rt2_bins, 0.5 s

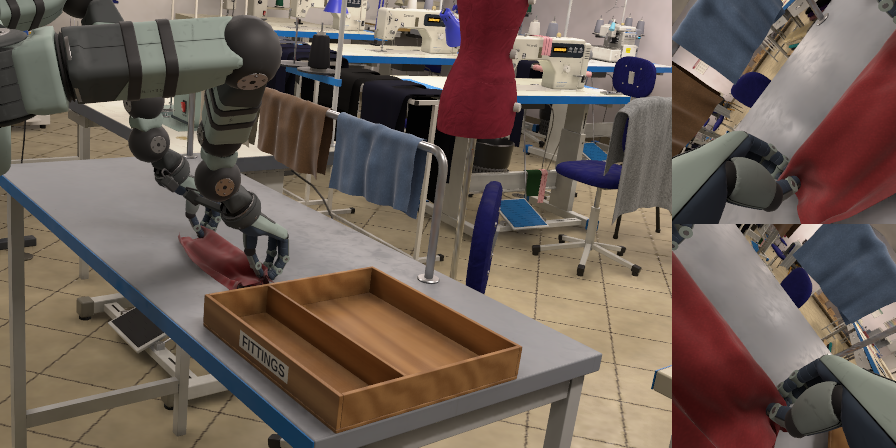R 528 -117 840, 4 0 -100, 100 3 4, 0, tips 13 34 103, 17 46 105, 3 47 105, -11 42 102. L 530 97 839, 4 0 -100, -100 5 -4, 0, tips 13 -37 102, 17 -50 104, 3 -48 104, -10 -45 102. Base. Camera -221 -1243 1354, 59 75 -30, 80 -60 9

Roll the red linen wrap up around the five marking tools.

0 132 128 147 129 97 127 255 128 128 128 128 128 128 128 128 128 128 128 128 133 128 149 126 97 128 255 128 128 128 128 129 128 128 128 128 128 128 128 128 128 128
